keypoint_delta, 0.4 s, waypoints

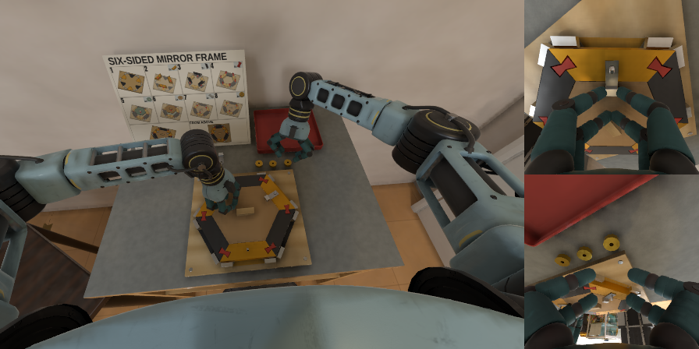R 81 524 385, -15 91 -39, 94 0 -35, 35, tips 19 -25 110, 19 26 110, -19 26 110, -19 -26 110. L -98 537 239, 13 99 -6, 42 0 91, 11, tips 19 13 131, 19 -14 131, -19 -6 128, -19 6 128. Base. Head -5 58. Camera 587, 0 85 53, 100 0 0

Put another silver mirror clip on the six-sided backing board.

R500536500503500498495500501t500501499i500498499m500498499r500502499 L500499500503501506497501493t500504500i500495500m500496500r500505500 B500500500
